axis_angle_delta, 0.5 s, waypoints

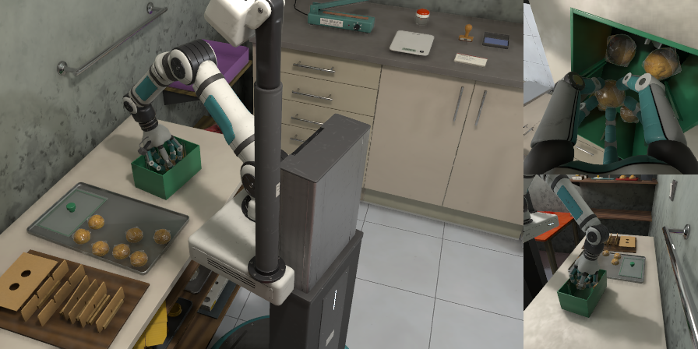R 576 -151 82, -31 -13 -94, 80 -58 -18, 42, tips 0 -29 147, 26 -8 146, 17 24 146, -17 23 146, -27 -9 147. Base. Camera -548 920 1223, 45 -65 -62, -82 -57 0

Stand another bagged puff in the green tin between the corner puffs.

position: 0.1 0.0 -4.3; rotation: -0.06 -1.00 0.03 0.2; gripper: 2.7; thumb: 0.0 0.4 -0.1; index: -0.2 0.1 -0.1; middle: -0.4 -0.3 -0.2; ring: 0.3 -0.4 -0.2; little: 0.5 0.2 -0.2
base: 0.0 0.0 0.0
